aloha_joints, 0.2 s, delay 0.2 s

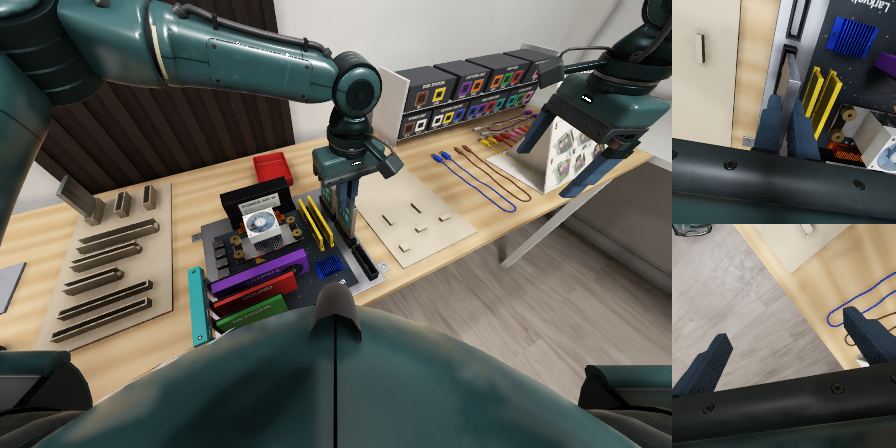R joints 99 67 -78 102 -82 110 -55, 423 -356 201, 1 0 -100, 100 3 1, 110. L joints 112 9 -108 91 112 -76 103, 427 -21 113, 0 1 -100, -44 90 0, 8. Torso joints 283. Base. Head 0 50. Camera 106 0 427, 64 0 -77, 0 -100 0
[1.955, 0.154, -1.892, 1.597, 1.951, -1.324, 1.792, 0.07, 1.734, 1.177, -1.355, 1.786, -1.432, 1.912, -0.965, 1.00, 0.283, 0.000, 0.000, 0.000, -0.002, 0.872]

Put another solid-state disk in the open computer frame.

[1.941, 0.149, -1.921, 1.604, 1.939, -1.289, 1.796, 0.00, 1.736, 1.176, -1.354, 1.784, -1.431, 1.914, -0.965, 1.00, 0.282, 0.000, 0.000, 0.000, -0.002, 0.872]
